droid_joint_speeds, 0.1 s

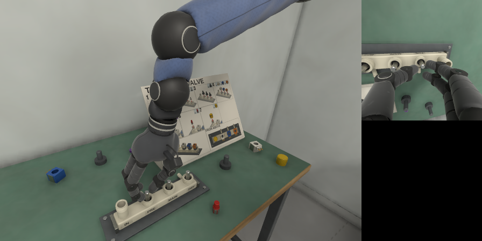R joints 97 31 -113 114 -58 -10 95, 703 -42 73, 16 17 -97, 23 95 20, 13, tips 0 -19 176, 15 19 178, -15 13 177. Torso joints 786. Base. Camera 412 152 439, 60 -66 -45, -73 -68 2

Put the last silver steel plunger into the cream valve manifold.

[0.11, -0.10, 0.00, -0.27, -0.06, 0.30, -0.74, 0.80, 0.000, 0.017, 0.000, 0.000, 0.000, 0.000, 0.000, 0.000, 0.000, -0.001, 0.000, 0.000, 0.00]
